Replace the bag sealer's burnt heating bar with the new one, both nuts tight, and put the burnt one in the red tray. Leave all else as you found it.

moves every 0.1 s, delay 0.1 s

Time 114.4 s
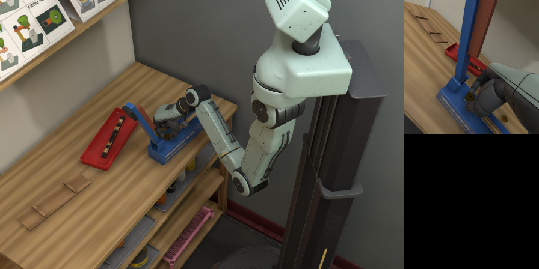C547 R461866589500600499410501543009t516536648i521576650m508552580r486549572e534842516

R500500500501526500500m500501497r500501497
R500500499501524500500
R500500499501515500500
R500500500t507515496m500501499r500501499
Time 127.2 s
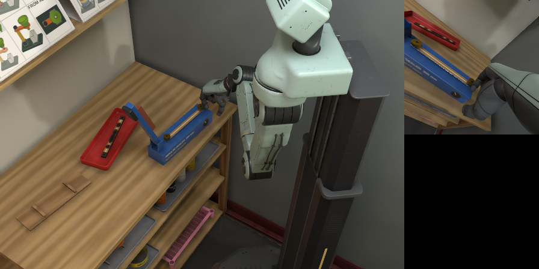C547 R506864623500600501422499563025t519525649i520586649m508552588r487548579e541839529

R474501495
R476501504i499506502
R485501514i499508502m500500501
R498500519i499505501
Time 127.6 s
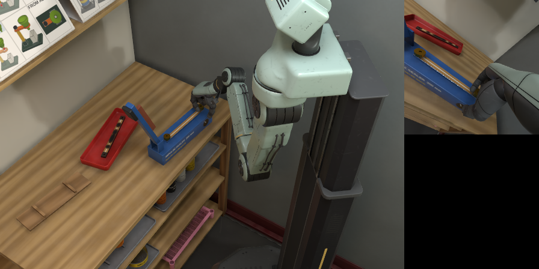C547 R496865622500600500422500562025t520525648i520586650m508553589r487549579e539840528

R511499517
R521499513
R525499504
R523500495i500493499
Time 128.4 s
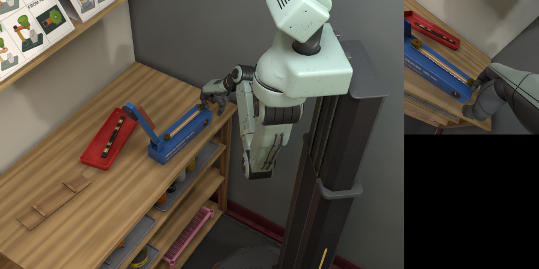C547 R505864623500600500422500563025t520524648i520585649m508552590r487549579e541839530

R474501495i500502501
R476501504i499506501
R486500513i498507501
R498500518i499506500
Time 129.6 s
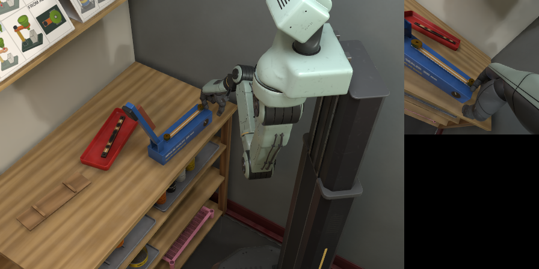C547 R505864623500600500422500563025t520524648i520585650m508552590r487549579e541839529

R475501495
R476501504i499506501
R485500514i499508501
R497500519i499507501
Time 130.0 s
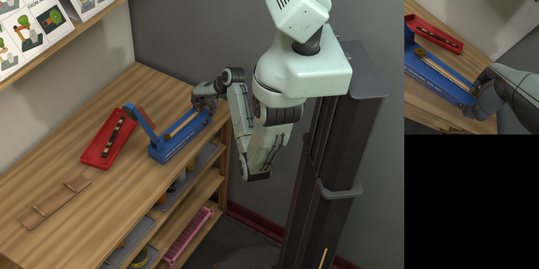C547 R496865622500600500422500562025t520525648i520585650m508552590r487549579e539840528

R511500518i499505500
R522499513i499502500
R525499505i499498499
R523500496i500493499
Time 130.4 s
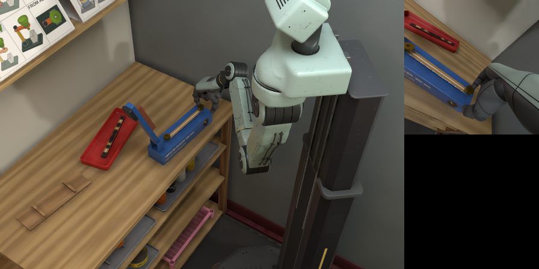C547 R501865628500600500422500562030t520525648i519596650m508552590r487549579e539838534

R514501487i501492500
R502500482i501493500
R489500482i500495500
R478501486
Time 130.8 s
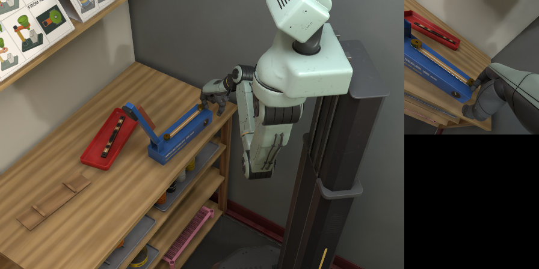C547 R506864623500600500422500563025t520524648i519586650m508552590r487549579e541839529

R474501495
R476501504i499505501
R485501514i499507501
R498500519i499506500
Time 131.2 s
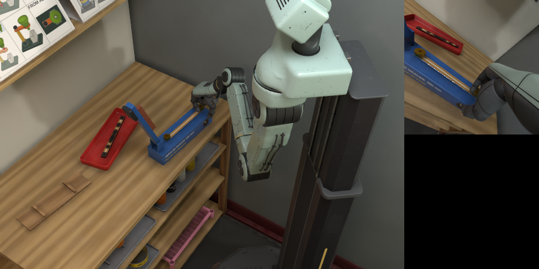C547 R496865622500600500422501562025t520525648i520584650m508552590r487549579e539840528

R512499517i499504500
R521499513
R525500505
R524500498i500492499
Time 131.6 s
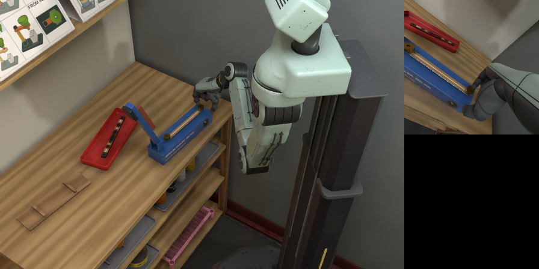C547 R501865628500600500422500562030t520525648i518595650m508552590r487549579e539838534

R515500495i501491499
Ri501493499
Ri500498500
Ri500500501
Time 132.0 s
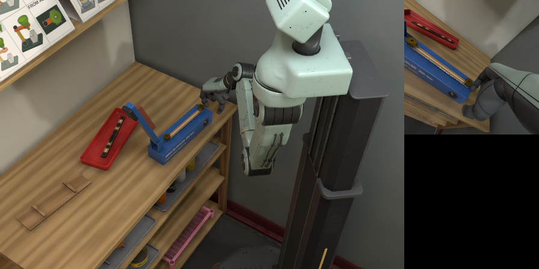C547 R506865627500600500422500562026t520524648i520587649m508552590r487549579e541838532

hold
hold
R500500491
R497500484
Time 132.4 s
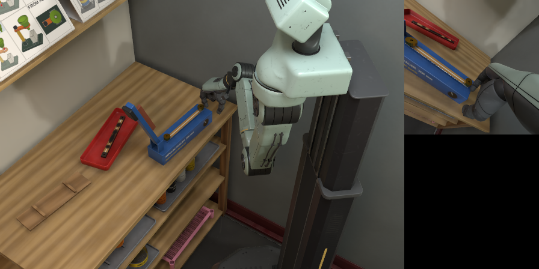C547 R506865627500600500422500562026t520524648i520588650m508552590r487549579e541838533

R489500483
R479501486
R475501494i500505500
R476501504i499508500
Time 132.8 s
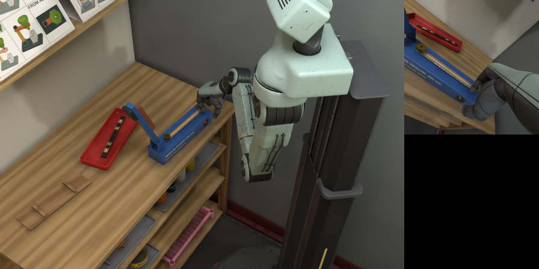C547 R501865620500600500422500563023t520524648i520582650m508552590r487549579e540840527

R485501514i499509500
R498501519i499505500
R512500517i499500500
R521499512
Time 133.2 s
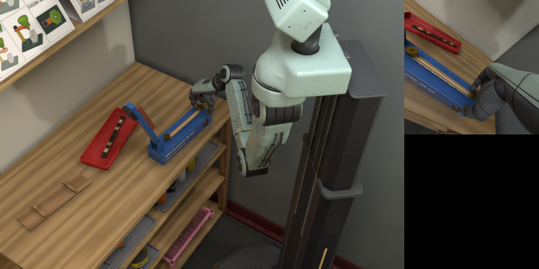C547 R496865626500600499422501562028t520525648i519591650m508552590r487549579e538838532

R524499503i500495500
R522500495i501492500
R514501486i501491500
R503500481i501492499
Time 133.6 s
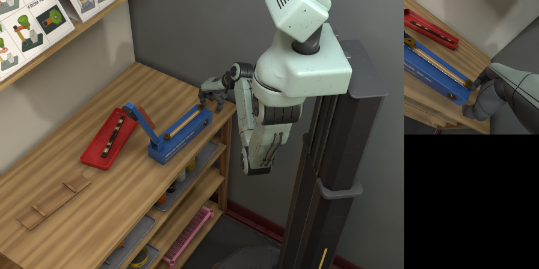C547 R506865627500600500422500562027t520524648i519590650m508552590r487549579e541838533

R489500482
R479500487i500499500
R476501496i500503501
R478501505i499506501
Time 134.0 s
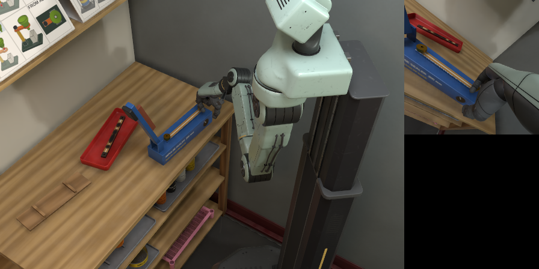C547 R500865620500600500422500562023t520524648i520581649m508552590r487549579e540840527

R487500513i499508501
R498500518i499506500
R511500518i499505500
R521500514
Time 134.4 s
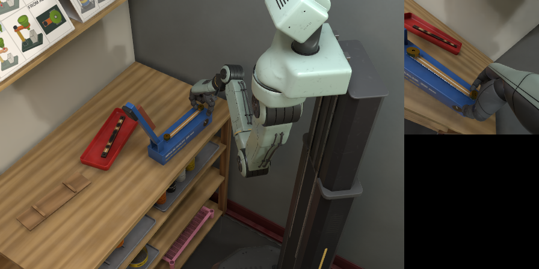C547 R496865626500600499421501562027t520525648i520590650m508552590r487549579e538839532

R526500505i499498500
R524500496i499493500
R514500487i500491500
R502499482i501493500
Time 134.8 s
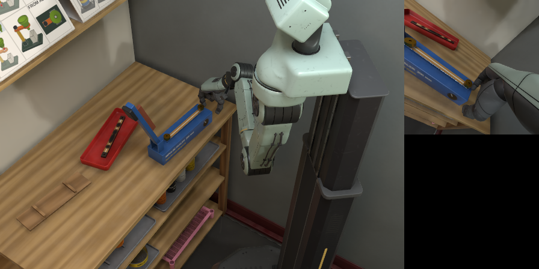C547 R506865627500600500422500562028t520524648i519591650m508552590r487549579e541838533

R489500482i500495499
R479501486
R475502495i499502500
R476501504i499505501
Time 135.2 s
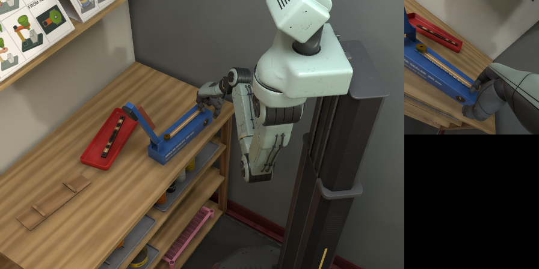C547 R500865620500600500422500563023t520524648i520581649m508552590r487549579e540840527

R486501513i499507501
R498500519i499505501
R512500518
R522499514
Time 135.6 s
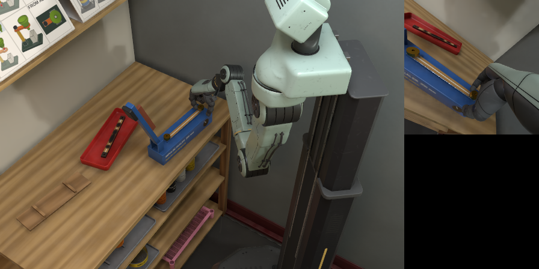C547 R496865626500600499421501562027t520525648i520589650m508552590r487549579e538839532

R525500505
R524500495i500492499
R514500486i501491499
R502500482i501493499
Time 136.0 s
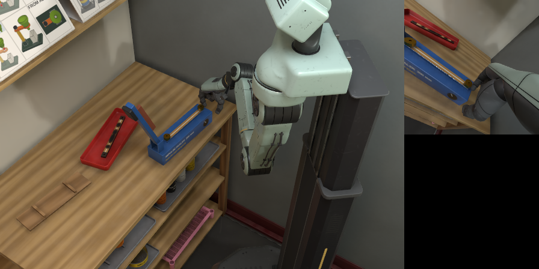C547 R506865627500600500422500562027t520525648i519589650m508552590r487549579e541838533

R489500483i500498499
R479500487i500501500
R476501496
R477502505i499507501
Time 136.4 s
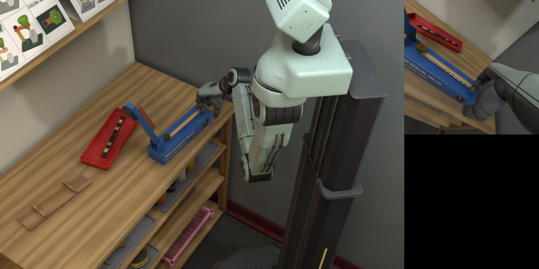C547 R500865620500600500422500562023t520524648i520581649m508552590r487549579e540840527

R486501513i499509501
R498500519i499508501
R511499518i499505501
R521499513
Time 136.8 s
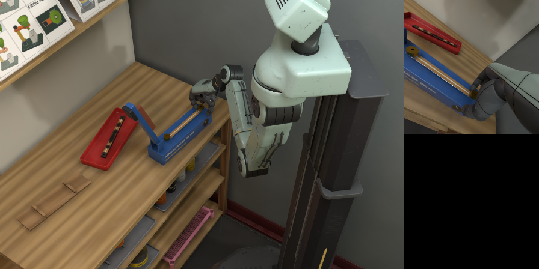C547 R496865626500600499422501562028t520525648i520591650m508552590r487549579e538839532

R524500504i499497500
R522500495i500493499
R514500487i501492499
R502500482i501492499
